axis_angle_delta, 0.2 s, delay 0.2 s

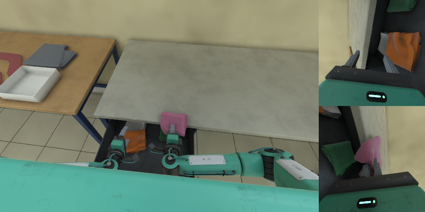R 463 -26 813, 95 -1 -30, 30 0 95, 11. L 405 203 803, 91 -2 -42, -42 0 -91, 74. Base. Head 6 54. Camera 126 8 1469, 58 6 -81, 10 -100 0

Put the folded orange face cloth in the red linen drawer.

right position: -3.0 0.0 0.4; rotation: -0.17 0.98 -0.10 2.2; gripper: 0.6
left position: 0.0 0.0 0.0
base: 0.0 0.0 0.0
